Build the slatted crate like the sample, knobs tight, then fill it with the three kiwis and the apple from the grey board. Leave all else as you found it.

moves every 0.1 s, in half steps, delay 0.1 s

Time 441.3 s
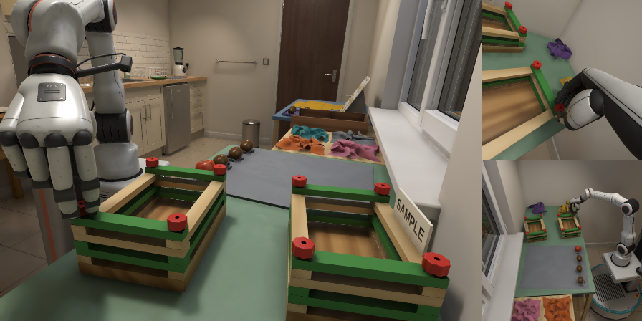C518 R439555361501600500539500408015t517548676i534582677m508586678r486561579l469559572e397472488

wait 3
Rt513528490i497486495m500485493
Rt504510498i499495499m500495498
Rt500499500i500501500m500501500
Rt500499500i499501500m500501500
Rt501498500i499502500m500501500
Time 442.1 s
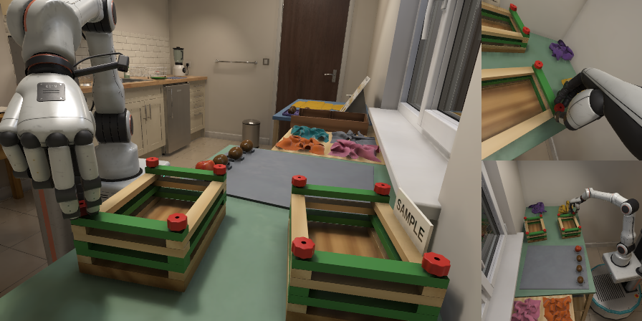C518 R439555361501600500542500409018t518546676i535584678m508588678r486561579l469559572e397472488

Rt501498500i500502500m500502500
Rt501495500i500506500m500505500r500499502l500499502
Rt502493500i500510499m501508499l501496504
Rr500497509l500499506
Rt502497500i499504500m501502500r500498506l501499504
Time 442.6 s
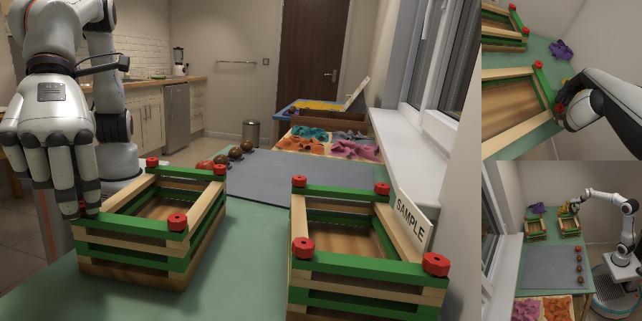C518 R439555361501600501542500409030t519541676i534591678m508593678r486560581l469557574e397472488

R503496500l501499508
R511480498r500500503
R524466495500498500500m500499500l501499505
R547464491498484501500r500500503
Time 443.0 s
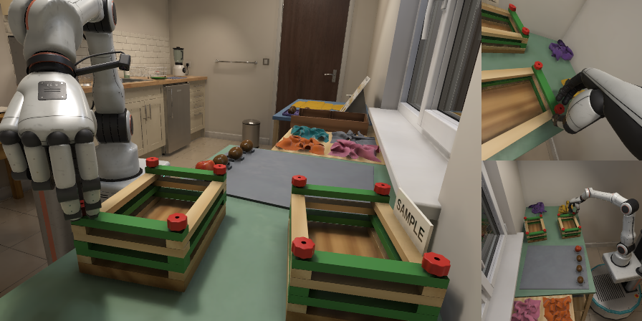C518 R440554361501600501542500409036t521538676i533595678m509595678r486558588l470555582e398472488

R568470486498470501500r500500503l500500501
R579480484500462500500r500500503
R578486483500462500500r500500503
R581490483499462498500
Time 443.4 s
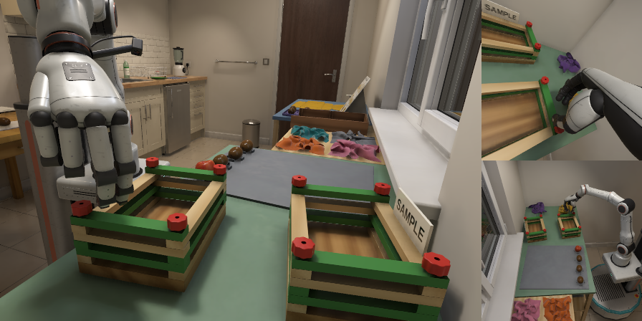C518 R453547358499600500558501419036t521538676i533595678m509595678r486558592l469555584e401475480

R581492483500462497500
R576496484500464497500
R569500485500466497500
R549508489500478497500
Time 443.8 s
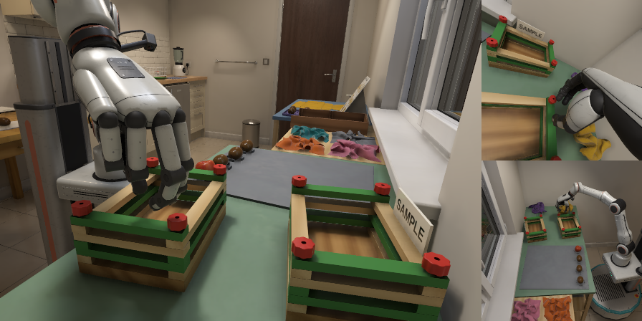C518 R470546354499600500579501438036t521538676i533595678m509595678r486558594l469555584e407482467

R530514495500490497500
R510508499
hold
R498498501
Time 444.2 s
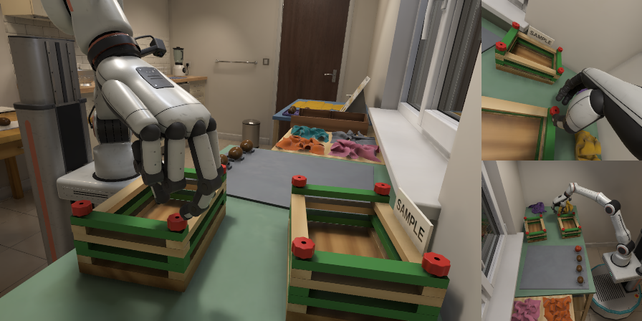C518 R478548352499600501585501447036t521538676i533595678m509595678r486558594l469555584e411486461

hold
hold
hold
R496512501
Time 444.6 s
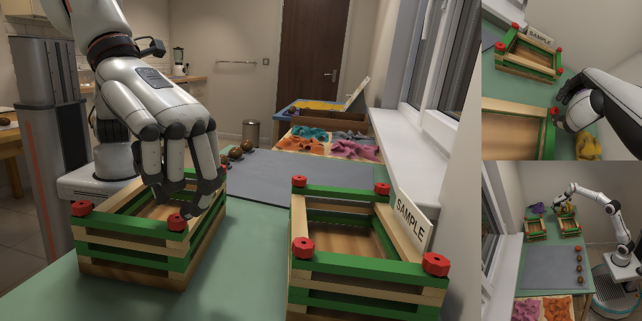C518 R478548352500600501585501447036t521538676i533595678m509595678r486558594l469555584e411486461

R496526501
R496532501
R498524501
R500512503
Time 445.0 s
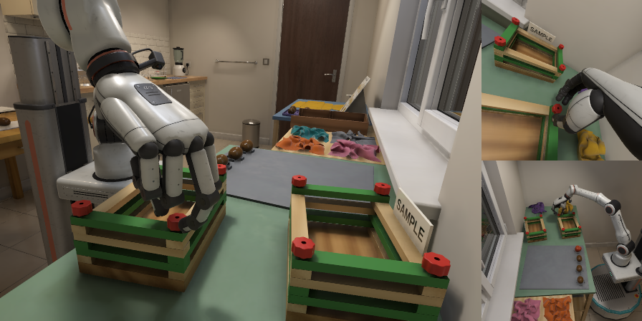C518 R478554352500600501585501447036t521538676i533595678m509595678r486558594l469555584e410486461

hold
hold
hold
Rt500501500i500498500m500497500
Rt500504500i500496500m500495500
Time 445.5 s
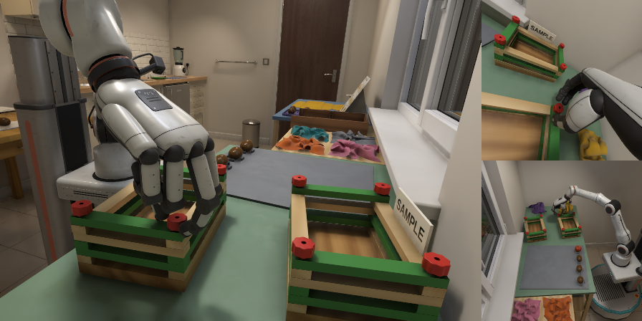C518 R478555352500600501585500447036t521538676i533595678m509595678r486558594l469555584e410486461

R498498501m500495500
Ri500496500m500495500
Rt500503500i500496500m500495500
Ri500496500m500495500
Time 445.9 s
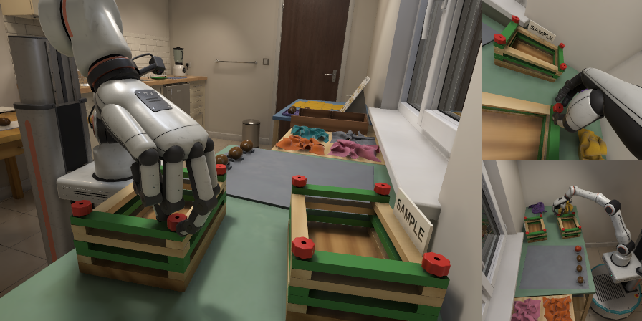C518 R478555351500600501585500447027t521541676i533591678m509589678r486558594l469555584e410486461

Rt500503500i500496500m500495500
Rt500498500i500496500m500500499
Ri500499500m500501499
Rt501513497i499495498m500493497r500500498l501501499
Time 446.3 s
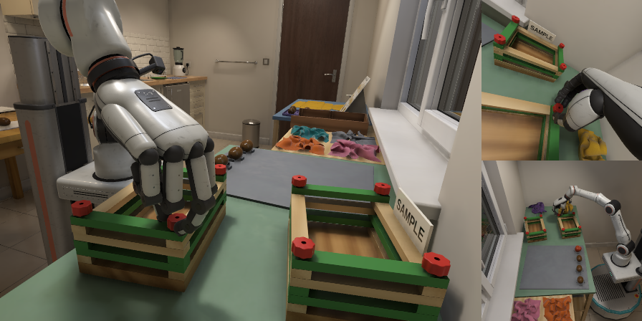C518 R478555351500600501585500447023t521542676i534586678m509586678r486558594l469555584e410486461

R498498504t503526493i498489496m499487495r500500496l501501496
Rt503526492i498488496m499486495r500500496
Rr500500496l501501496
Ri498488496r500500496l501501497
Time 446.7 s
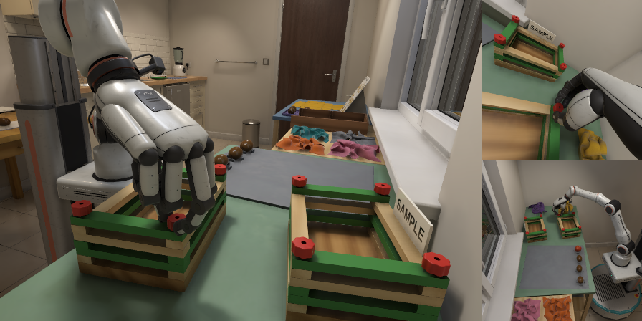C518 R478555352500600500585500447019t521545676i533585678m509585678r486558590l470556581e410486461

Rt502524492r500500496l501501497
Rr500501496l500501497
Rr500501496l500501497
hold
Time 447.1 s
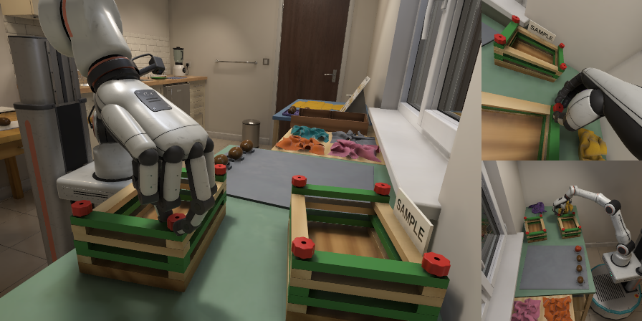C518 R478555352500600500585500447019t521545676i533585678m509585678r486558585l470558576e410486461

Rr499501496l500501497
R500498503500506500500
R500498503500516500500
R500498503500526500500t503526491i498488496m499486494r500502498l500501499
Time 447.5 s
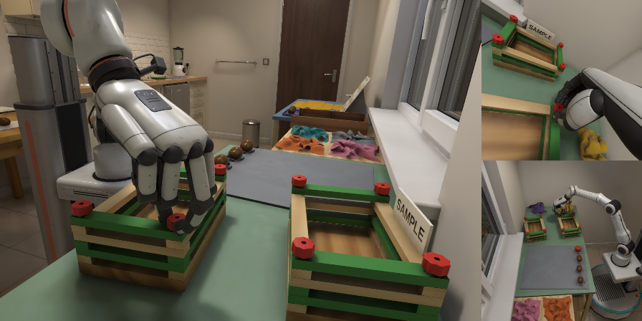C518 R478555352500600501583500444018t521545676i533585678m509585678r486559581l469559573e410486462

R498498501500534500500
R498498501498536501500t505529490i498487495m499484493
R500498503498536501500t506532488i497485494m500483492
R498496501498536501500t507529490i497487495m500485493
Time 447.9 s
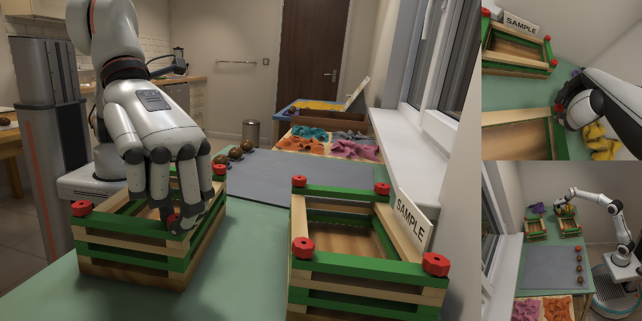C518 R478555352500600501567501425016t517546675i534584677m508584677r486561579l469560572e411483466

R498496501498536501500t508527491r499501499
R498496501498538501500t508523493i498490497m500487495
R498496501498538501500
R498496501498538501500t509523492m499487494
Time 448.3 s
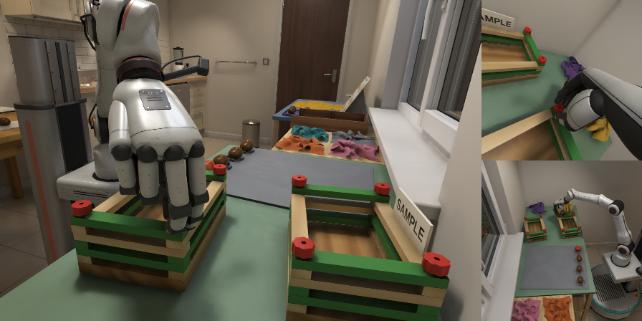C518 R478555352500600501543501410016t517546676i534584677m509584678r485561579l469560572e412481470

R500498503498536501500
R498498501500536500500t510524492
R498496501501538502500t510527491i497488496m500485493
R498496501500538503500t511530489i496486495m500484492
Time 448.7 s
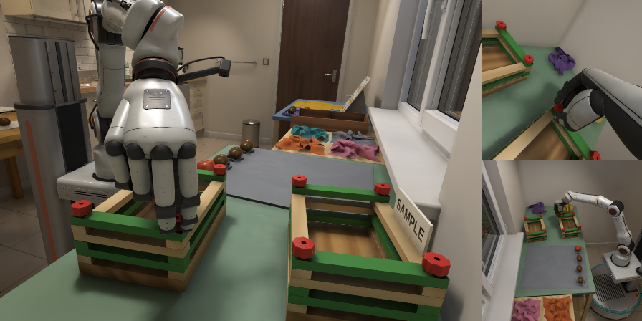C518 R478555352501600501517500402016t517546675i535583677m508584677r485561579l469560572e414481472

R498496501500538503500t512534487i496484494m499482491
R498496501498538501500m499482491
R498496501500538500500t513534487
R500496503501538502500
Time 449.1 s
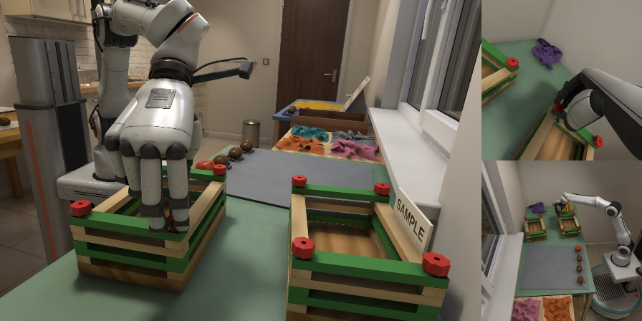C518 R477555352501600500490500401015t516547675i534583677m508584677r485561579l469560572e417482471

R500496503501536502500
R500496503501528502500
R500496503501520502500t516534487m499481491
R500496503501514502500
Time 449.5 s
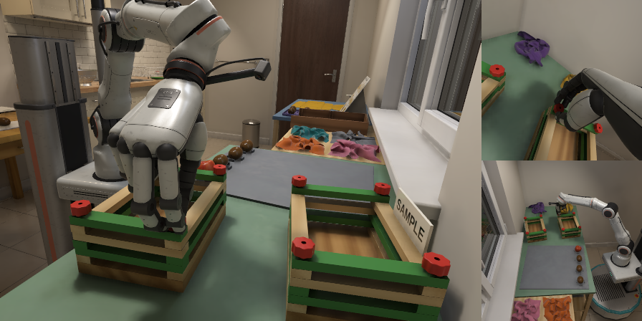C518 R477555351501600500468500405015t516547675i535582677m509584677r485561579l469560572e422485469

R500496503500514500500
R500496503500514500500
R500496503500514500500t518534486m498480490
R500498503500514500500
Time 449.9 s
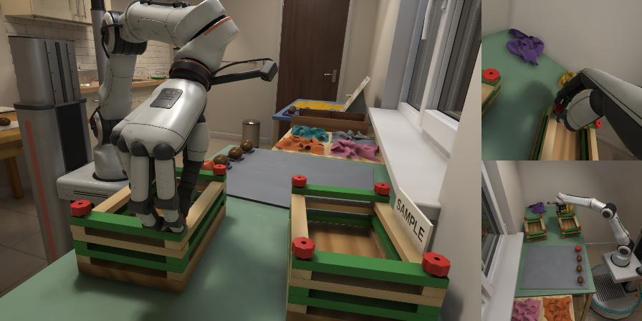C518 R478555351500600500459500409015t516547675i535582677m509584678r485561579l469560572e424487467

R498496504500514500500
R498498501500498500500
R498498501
hold
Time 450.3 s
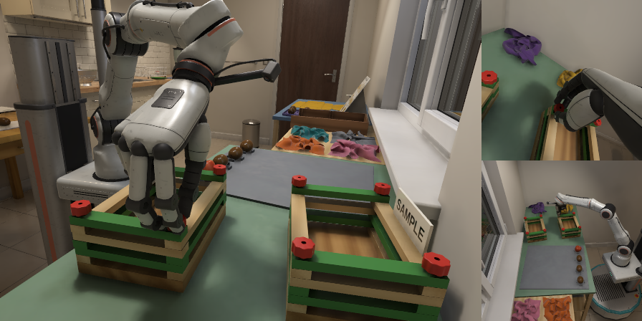C518 R478555352500600499458500409015t519547675i534583677m507584677r485561579l469560572e425488467

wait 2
Rt513527491i496487495m500484493
Rt505511497i498495498m500494497
Rt500499500i500501500m500501500
Rm500501500
Rt501499500i500502500m500501500
Rt501499500i500502500m500502500
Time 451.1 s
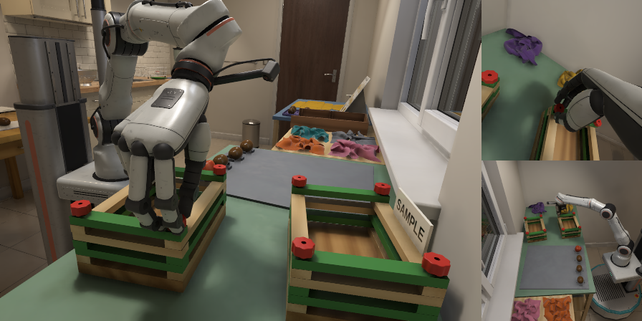C518 R478555351500600500457500410019t518544676i534584677m507586678r485561579l469560572e425488467

Rt501496500i500506500m500506500r500499501l500499501
Rt502492500i500510500m501509500r500498506l501497504
Rt502494501i499509500r500498505l501497508
Rt502498501i499504501m501503500r500498509l501498504
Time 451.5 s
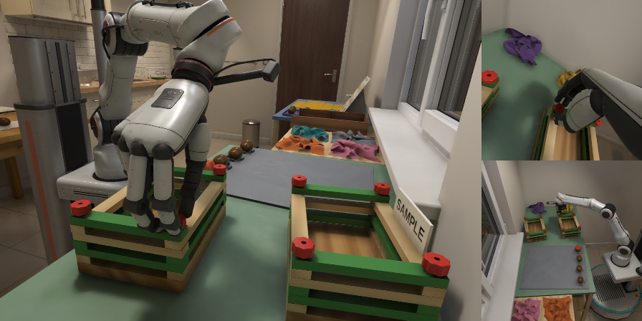C518 R478555351500600500457500410030t519540676i534591677m507592678r486560581l468559574e425488467

R498494504m501500500r500499506l502497505
R499480508r500500505l501498504
R502464517r500500503
R506458534500488500500r500500503l500500502
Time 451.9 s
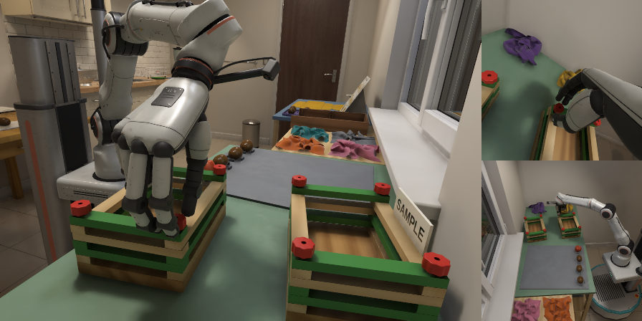C518 R478554352500600500457500410035t521538677i533595678m509595678r486558590l470555581e425487467

R510464555500474500500l501501502
R512474569500468500500r500499502
R513484570500466500500
R513492570500464500500l500500501
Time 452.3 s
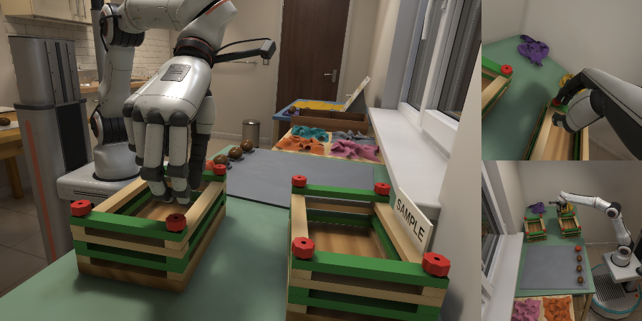C518 R480547362500600499472500404035t521538677i533595678m509595678r486558593l470555584e419480476

R515494572502466499500
R515494575502466499500
R512496572502464499500
R513498573503464500500
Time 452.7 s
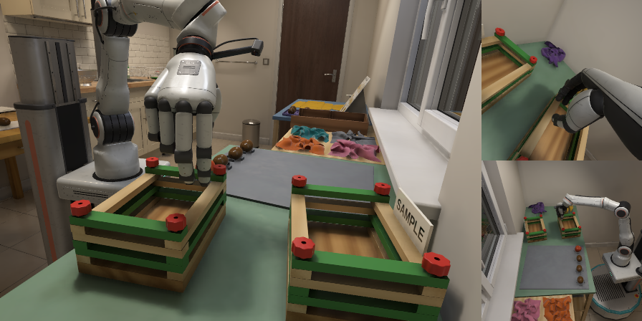C518 R484546378500600499498499400035t521538677i533595678m509595678r486557594l470555585e411474489

R515498572503466500500
R515498572502464499500
R513498570502464499500
R514498568502466499500
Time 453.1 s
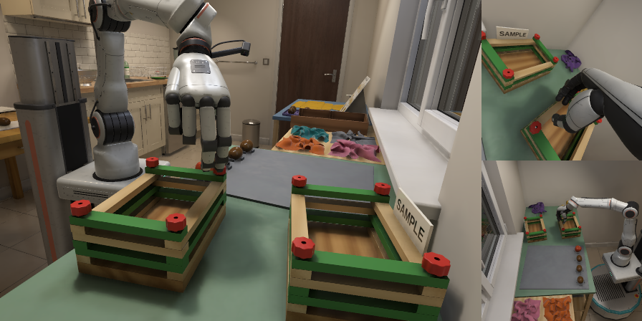C518 R487546393500600499526500403035t521538677i533595678m509595678r486557594l470555585e403471499

R513500563502470499500
R508508546502480499500
R504514526
R502512509503498500500
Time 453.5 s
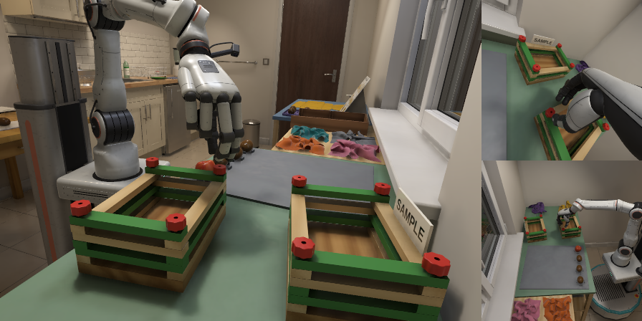C518 R490546406500600499546499411035t521538677i533595678m509595678r486557594l470555585e397470506

R501504502
R500500500502500499500
hold
hold
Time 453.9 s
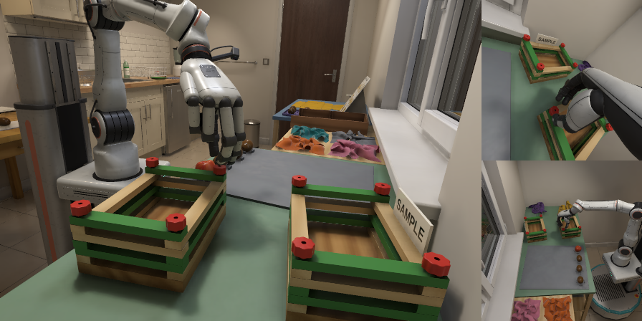C518 R490548407500600500547500412035t521538677i533595678m509595678r486557594l470555585e397470506

R498498501
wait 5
R499500498
hold
hold
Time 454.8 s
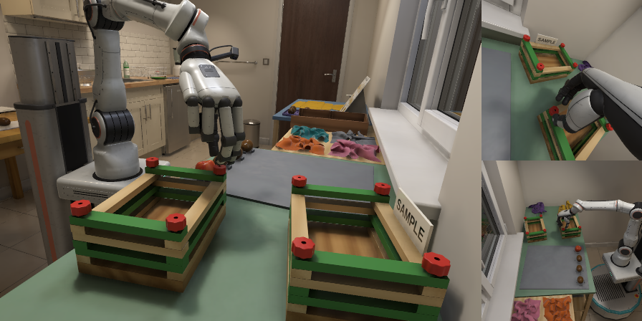C518 R490548407500600500547500412035t521538677i533595678m509595678r486557594l470555585e397470506

hold
R498514501
R498528501
R498534501501498502500
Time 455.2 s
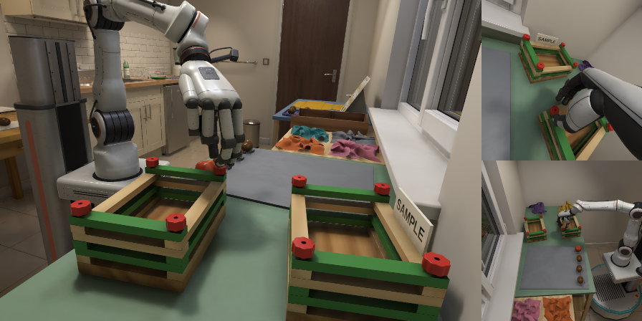C518 R490550407500600500547500412035t521538677i533595678m509595678r486557594l470555585e397470506

R498526501
R498514501
hold
hold
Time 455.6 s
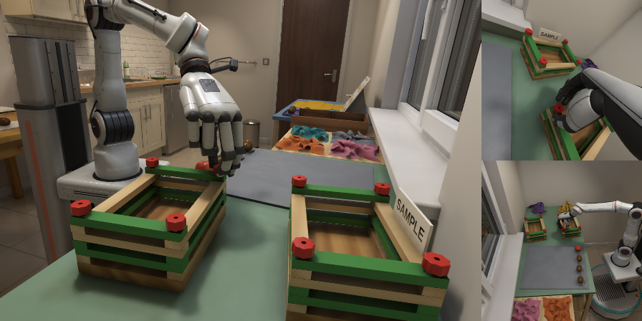C518 R490555407500600501548501412035t521538677i533595678m509595678r486557594l470555585e398470505

Rt500503500i500496500m500498500
Rt500505500i500494500m500495500
Ri500494500
Rt500504500i500494499m500495500
Rt500504500i500494500m500495500
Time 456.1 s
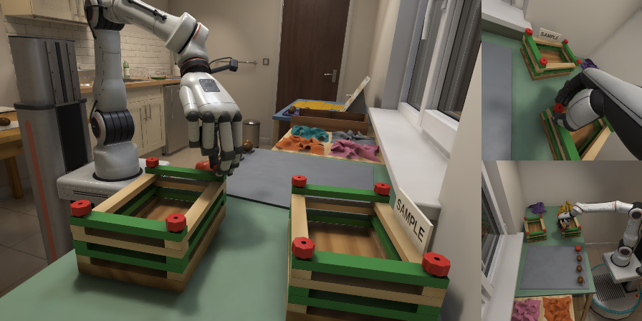C518 R490555407500600501548501412025t521543677i533589678m509590678r486557594l470555585e398470505

Rt500499500i500494500m500495500
Ri500500499m500495500
Ri500500499m500495500
Rt501503500i500496499m500499500
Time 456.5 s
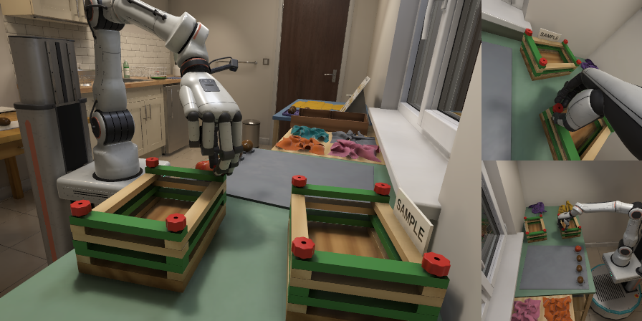C518 R490555407500600500547501412023t521542677i534587678m509585678r486557594l470555585e398470505

R498500501t502515496i499489498m500495497r500501498l501501498
Rt503528491i497484495m499489494r500500496l501501496
Rt504538485i496479492m499483491r500500496
Rt504532489i496482494m499486494r500500496l501501496
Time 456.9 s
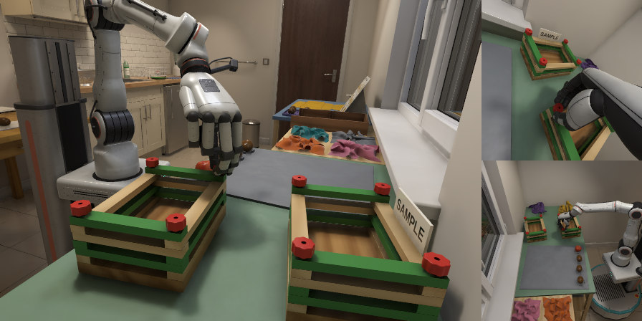C518 R490555407500600500547501412018t521545676i534585678m508583677r486557591l470556582e398470505

Rt504531489r500500496l501501497
Rt504525492i497484495m500489495r500501496l501501497
Rr500501496l500501497
Rr500501496l500501497
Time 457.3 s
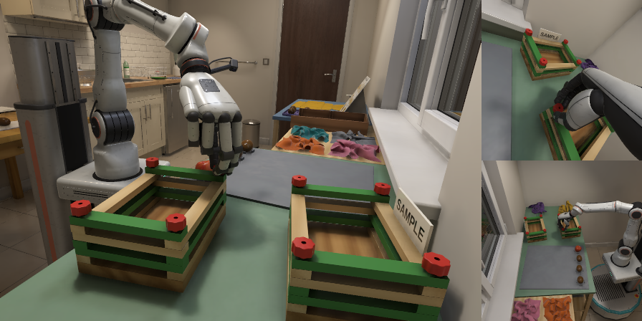C518 R490555407500600500548500412017t521545676i535584679m509583677r486558586l470557578e398470505

Rr500501496l500501497
R498500501500502500500
R498500501500508500500m499490495r499501497l500501497
R500500503500516500500
